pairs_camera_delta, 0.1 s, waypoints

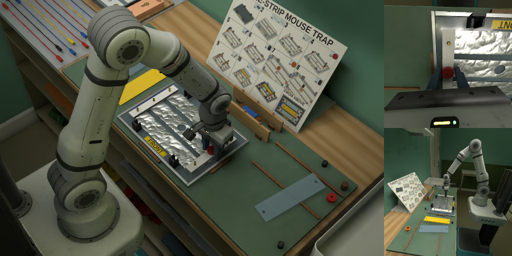R 57 63 1397, 0 63 78, -74 -52 43, 32. Base. Camera 1181, -1 -63 -78

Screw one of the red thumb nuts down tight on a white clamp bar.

position x=+0 y=+0 z=+0 rotation rx=-0.4 ry=-28.5 rz=-35.2 | base forward=+0 left=+0 turn_left=+0.0
